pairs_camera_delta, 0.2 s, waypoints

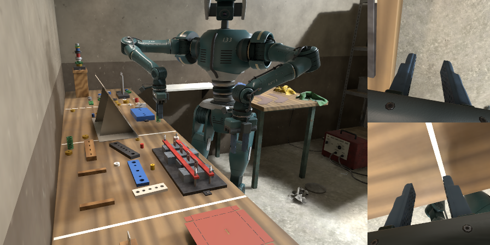R -123 -38 1415, -2 96 29, -28 -29 92, 40. L 206 99 1044, -1 95 30, 93 -10 35, 36. Base. Camera 1344, 1 -95 -30

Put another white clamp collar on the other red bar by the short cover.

R: position x=-23 y=-15 z=+50 rotation rx=+0.4 ry=+1.4 rz=+0.7 | L: position x=+0 y=+0 z=+0 rotation rx=+0.0 ry=+0.0 rz=+0.0 | base forward=+0 left=+0 turn_left=+0.0
